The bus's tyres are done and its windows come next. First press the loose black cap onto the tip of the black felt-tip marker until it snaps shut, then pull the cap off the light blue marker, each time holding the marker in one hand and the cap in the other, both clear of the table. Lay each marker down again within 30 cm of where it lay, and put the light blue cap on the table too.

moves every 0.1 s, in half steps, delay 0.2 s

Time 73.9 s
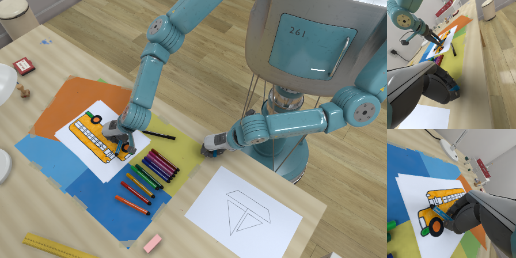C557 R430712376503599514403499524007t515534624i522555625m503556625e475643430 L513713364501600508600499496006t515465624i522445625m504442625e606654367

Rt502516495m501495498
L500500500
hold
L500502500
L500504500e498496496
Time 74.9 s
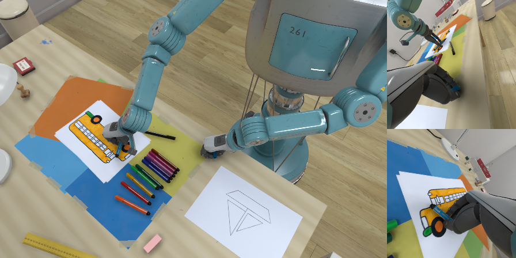C557 R430713376502599514403499524008t515534624i521556625m504558625e475644430 L513714364501600508600500496008t516466624i522444625m504443624e606653366

Rt500494501i499510501 Lt500503500i500498499m500496500
Rt500498501i499507501m500501500 Lt500508500i500491500m500491501
Lt500509500i500491501m500490501
Rt500501500 Lt500509500m500490501
Lt500507500m500492501
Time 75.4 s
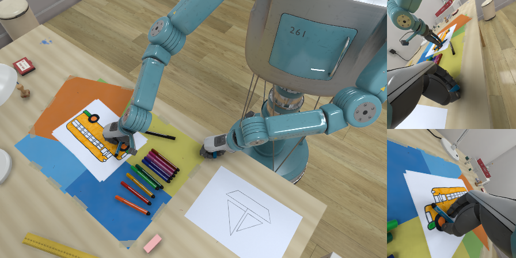C557 R430713376502599514403499524027t515526625i521569625m504568626e475644430 L513714364501600508600500496018t516470624i522438625m504437624e606653366

R499492502 L500492500t499500500i499498500
R499472502i501500500 L498472499t500497500i499497500e506490479
R502454501498500503500t500494500i501503500m500506500 L500450500498500503500t500503500i499492500m500493500e515484464
R506446502493500510500t500488500i500508500m500511500 L507442500496500509500t500510500i500488500m500491500e530486457
R511442506488500516500i500508500m500511500 L512442504496500519500t500510500m500493500e546498465
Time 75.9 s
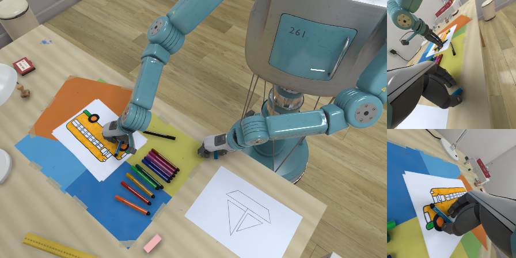C557 R430709376502599514403499524028t515526625i521571626m504567625e473642433 L513710364500600508600500496030t515475624i521432625m504428625e608652362

R514440511485500524500 L518442506494500528500m500497500e561512476
R518440513482500527500m500503500 L521442508492500531500
R519444514481500526500 L522444507492500531500
R518450513484500521500 L521448506492500527500
R517456510489500514500 L519456504494500518500
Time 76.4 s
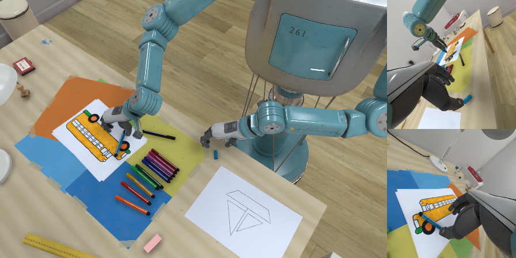C557 R432694378484599501404484525049t515515625i521579626m504579625e469640445 L516695365479598501598521495050t515485624i521421625m504420625e623654357

R511468506494500508500 L514468505497500510500
R505486504
hold
hold
L500500500
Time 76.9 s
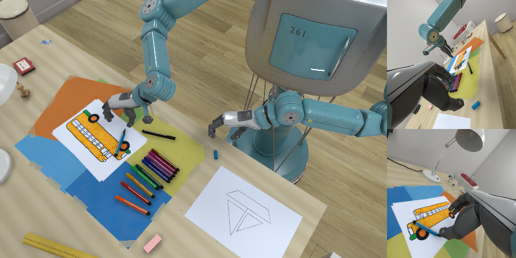C557 R435686380475596493406477526050t515515625i521579626m504579625e468638450 L519686366468595497595532494050t515486624i521421625m504420625e629656357

hold
hold
hold
hold
hold
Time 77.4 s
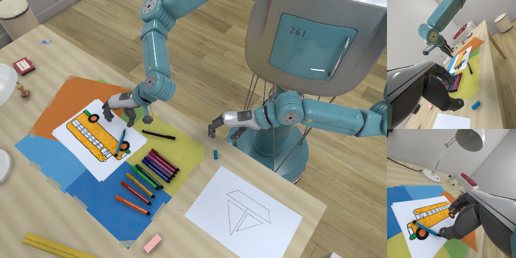C557 R435686380475597494406477526050t515515625i521579626m504579625e468638449 L519686366468595497595532494050t515486624i521421625m504420625e628656357

hold
hold
hold
hold
hold
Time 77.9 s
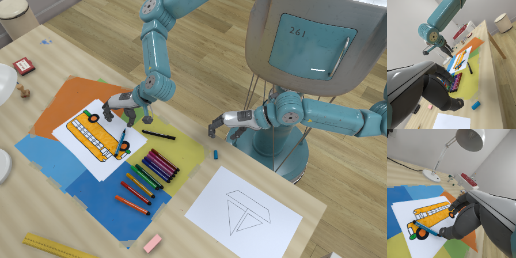C557 R435686380475597494406477526050t515515625i521579626m504579625e468638449 L519686366468595497595532494050t515486624i521421625m504420625e628656357

done
